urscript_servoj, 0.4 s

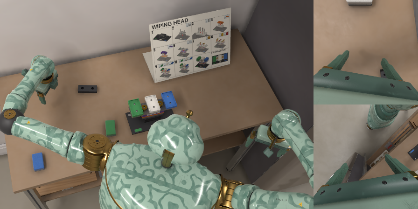R joints 20 134 7 131 164 -91 60, 299 -323 308, 0 0 -100, 0 100 0, 110. L joints 76 95 -79 94 118 -95 -65, 357 596 85, 0 4 -100, 100 -6 0, 95. Torso joints 321. Base. Camera -357 3 1506, 50 7 -86, 30 -95 9
servoj([0.3461, 2.3434, 0.1168, 2.2914, 2.8540, -1.5936, 1.0517]) # right
rq_move(0) # right
servoj([1.3335, 1.6496, -1.3796, 1.6343, 2.0536, -1.6643, -1.1340]) # left
rq_move(34) # left
set_torso([0.321])
set_base([0.000, 0.000, 0.0000])

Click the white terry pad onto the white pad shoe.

servoj([0.3444, 2.3441, 0.1176, 2.2910, 2.8537, -1.5934, 1.0518]) # right
servoj([1.2823, 1.5962, -1.3926, 1.1766, 2.1450, -1.6129, -1.4211]) # left
set_base([0.000, 0.000, -0.0001])
